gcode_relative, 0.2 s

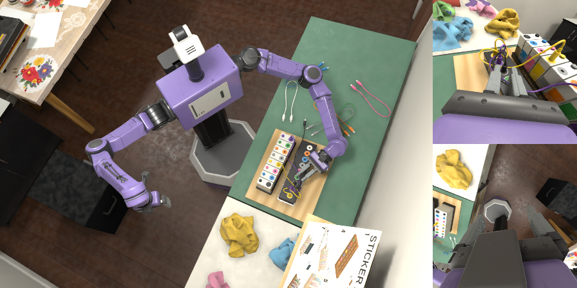R 441 -419 1209, 0 0 -100, -36 -93 0, 94. L 591 174 908, 6 -93 -37, -100 -6 -1, 22. Base. Camera 901 -167 2490, -39 6 -92, 51 84 -17

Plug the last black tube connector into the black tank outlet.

T2 G91 G1 X-0.3 Y4.7 Z3.4
